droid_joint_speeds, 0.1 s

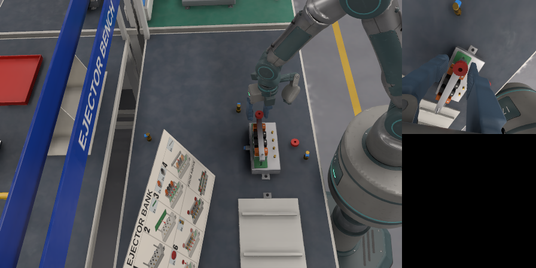R joints 16 27 128 0 25 -127, 433 -115 110, 0 0 -100, -93 -35 0, 42. Torso joints 269. Base. Camera 442 728 1227, 15 -54 -83, -98 -18 -6

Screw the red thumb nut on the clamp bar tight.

[0.02, 0.00, -0.03, 0.13, 0.05, -0.22, 0.80, 0.000, 0.000, 0.000, 0.00]
